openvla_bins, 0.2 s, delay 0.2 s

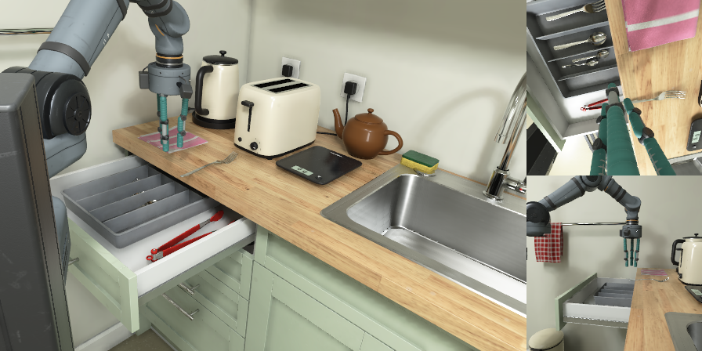R -242 -86 1085, -9 89 44, 19 -42 89, 36. Base. Camera 1407, 9 -89 -44

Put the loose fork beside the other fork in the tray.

150 137 133 127 129 129 78 128 128 128
